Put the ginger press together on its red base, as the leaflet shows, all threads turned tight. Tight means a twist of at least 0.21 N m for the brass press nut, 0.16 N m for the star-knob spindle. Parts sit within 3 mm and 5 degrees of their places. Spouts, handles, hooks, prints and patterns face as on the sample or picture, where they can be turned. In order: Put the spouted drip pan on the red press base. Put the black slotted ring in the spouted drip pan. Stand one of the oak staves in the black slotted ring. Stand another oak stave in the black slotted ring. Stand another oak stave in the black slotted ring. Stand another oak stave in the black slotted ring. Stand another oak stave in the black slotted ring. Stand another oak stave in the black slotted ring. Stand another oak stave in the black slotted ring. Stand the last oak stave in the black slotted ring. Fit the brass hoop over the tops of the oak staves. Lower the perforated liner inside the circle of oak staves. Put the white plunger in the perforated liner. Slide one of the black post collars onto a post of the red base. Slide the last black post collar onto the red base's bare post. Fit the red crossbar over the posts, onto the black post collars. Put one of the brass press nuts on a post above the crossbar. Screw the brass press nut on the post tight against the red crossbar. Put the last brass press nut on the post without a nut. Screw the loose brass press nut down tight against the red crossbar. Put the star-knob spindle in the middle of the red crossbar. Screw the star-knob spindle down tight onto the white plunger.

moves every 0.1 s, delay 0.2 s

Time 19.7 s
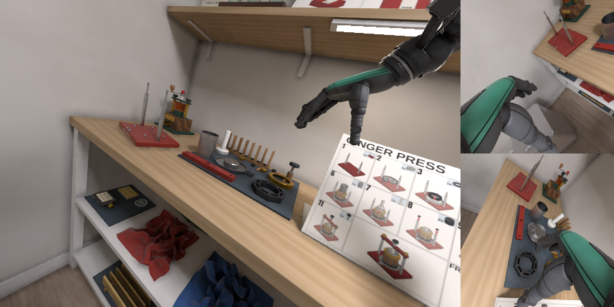C515 R553495335501600499435501576096t515488623i521606624m504606625r487607622l472604602e611505277 L461479290499600501565501424096t515512623i521394624m504394625r487393622l472396602e442485216 E457496

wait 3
R500501500e503498500 L500501500e496497499
Re505497500 Le494495498
Re506496500 L500500500e493493497
Re506496501 Le493493497
Re507495500 Le493492496
Re508494500 Le492491496
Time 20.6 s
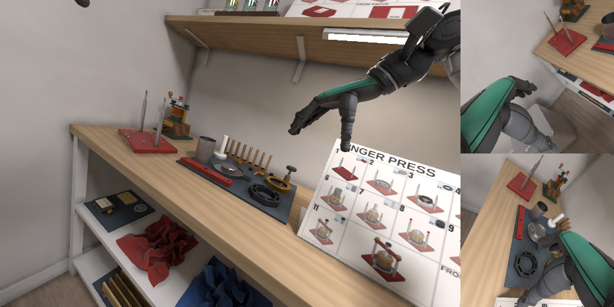C514 R550501337501600499434501576096t515488623i521606624m504606625r487607622l472604602e611510280 L459484292499600501565501424096t515512623i521394624m504394625r487393622l472396602e438488217 E457496

R499501500e509493500 L499500500e492489495
Re509493500 L499500500e492487494
Re509493500 Le492487494
R500501500e510492500 Le493486493
Re510490498 Le493485493
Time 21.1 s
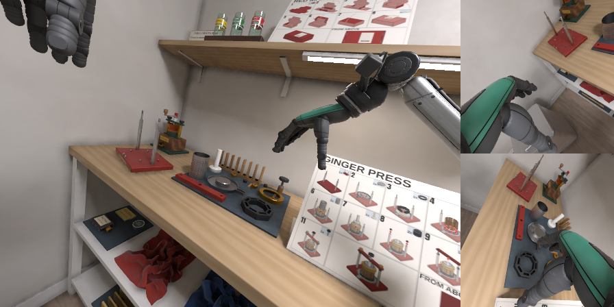C512 R544513343501600499433501575096t515488623i521606624m504606625r487607622l472604602e611519287 L454497297499600501566501425096t515512623i521394624m504394625r487393622l472396602e430495218 E457496

Re510487496 Le494485493
Re509486495 Le495485493
Re509485493 L499500500e496485493
Re509483492 L499500501e497486494
R500500499e509481491 Le497486494
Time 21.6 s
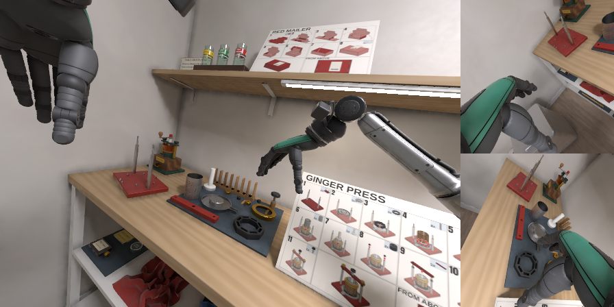C508 R537529350501600499432501574096t515488623i521606624m504606625r487607622l472604602e610528292 L447513303500600501567501426096t515512623i521394624m504394625r487393622l472396602e422502220 E457496

Re509480491 Le497486494
Re509478491 Le498485494
Re508476491 Le498484493
Re508476491 L500499500500499500500e499484493
Re507477492 Le499484494
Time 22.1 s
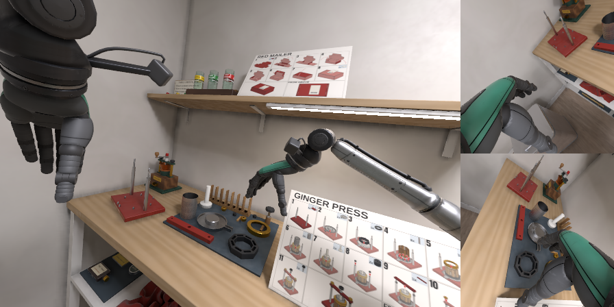C505 R530544357500600499432501573096t515488623i521606624m504606625r487607622l472604602e608532295 L441528308500600500568500426096t515512623i521394624m504394625r487393622l472396602e415510222 E457496

R500499500e507477493 Le499484494
Re506476494 L499500500e499484494
Re506476494 L499499500e500484494
R500500499e505478495 Le500484494
Re505479496 Le500485495
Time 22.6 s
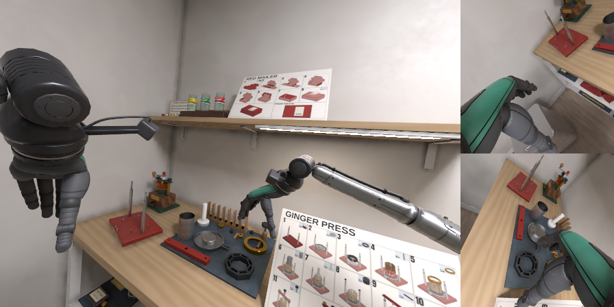C503 R524559363500600499431501573096t515488623i521606624m504606625r487607622l472604602e606535298 L436543313500600500569500427096t515512623i521394624m504394625r487393622l472396602e410516224 E457496

Re504481497 L500499500501500501500e500487496
Re503484497 Le500489497
Re502487498 Le500491498
Re502489498 Le501492498
R500498500e502490499 Le501493498
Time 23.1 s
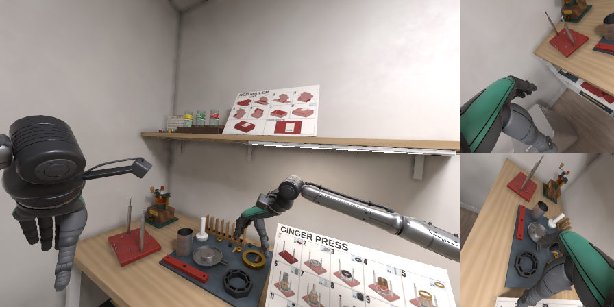C501 R521570366500600499431501573096t515488623i521606624m504606625r487607622l472604602e604536300 L432554317499600501569501427096t515512623i521394624m504394625r487393622l472396602e406520226 E457496

Re501494500 L500499500
hold
R500499499e501496499 Le500497499
Re501496499
hold
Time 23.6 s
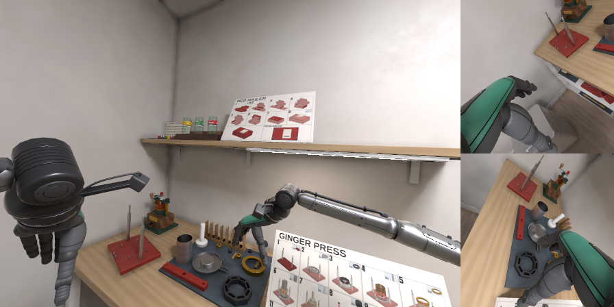C500 R519574368500600499431501573096t515488623i521606624m504606625r487607622l472604602e603537302 L431558318499600501569501427096t515512623i521394624m504394625r487393622l472396602e405522226 E457496

hold
hold
hold
R497498496500498501500 L496499495500498500500t500497501i500503501m500503500r500503500l500502501
R492497490501496502500 L491501489500495500500t500492501i500508501m500509500r500509500l500506503
R484495482501493504500 L483503481500491500500t500495501i500506501m500501500r500506500l500504502
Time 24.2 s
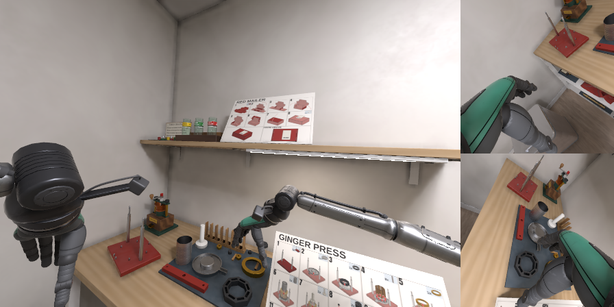C500 R519575368500600499431501573096t515488623i521606624m504606625r487607622l472604602e603537301 L430559318499600501569501428096t515512623i521394624m504394625r487393622l472396602e405522226 E457496

R477494475500490506500 L476505475500488500500t500487503i500507502m500504501r500507500l500505503
R471493469500488508500 L470507468500485500500t500497500i500502500m500503500r500502500l500499500
R467492465500487510500 L467508463500483500500t500497500i500503500m500504500r500504500l500503501e485504471
R466492463500486510500 L465508461500482500500t500502499m500504500r500503500e487501468
R466494463499486510500 L464508461499481500500t500501499m500500499l500503502
